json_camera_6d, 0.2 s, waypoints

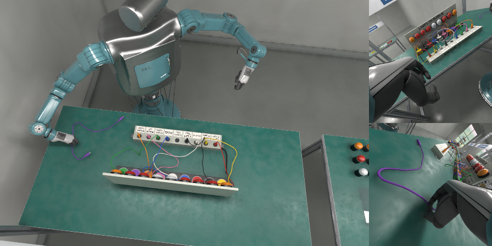R -655 124 1334, -4 50 87, 99 11 -2, 0, tips 18 38 106, 19 51 108, 6 45 63. L 297 -223 1327, -29 35 89, 19 -89 41, 10, tips 18 -29 106, 18 -65 107, 6 -44 74. Base. Camera 1293, 3 -41 -91
{"right": {"position": [-0.655, 0.124, 1.334], "rotation": [0.110, -0.861, 0.498, 0.993, 0.114, -0.022], "gripper": 0.000, "thumb": [0.018, 0.038, 0.106], "index": [0.019, 0.051, 0.108], "middle": [0.006, 0.045, 0.063]}, "left": {"position": [0.297, -0.223, 1.327], "rotation": [-0.939, -0.288, -0.188, 0.191, -0.891, 0.412], "gripper": 0.010, "thumb": [0.018, -0.029, 0.106], "index": [0.018, -0.065, 0.107], "middle": [0.006, -0.044, 0.074]}, "base": [0.000, 0.000, 0.000]}

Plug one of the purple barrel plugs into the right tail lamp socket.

{"right": {"position": [-0.654, 0.124, 1.334], "rotation": [0.110, -0.860, 0.497, 0.993, 0.114, -0.022], "gripper": 0.000, "thumb": [0.017, 0.038, 0.107], "index": [0.019, 0.052, 0.108], "middle": [0.006, 0.045, 0.065]}, "left": {"position": [0.297, -0.223, 1.327], "rotation": [-0.939, -0.288, -0.188, 0.191, -0.891, 0.412], "gripper": 0.010, "thumb": [0.018, -0.029, 0.106], "index": [0.018, -0.065, 0.107], "middle": [0.006, -0.044, 0.074]}, "base": [0.000, 0.000, 0.000]}
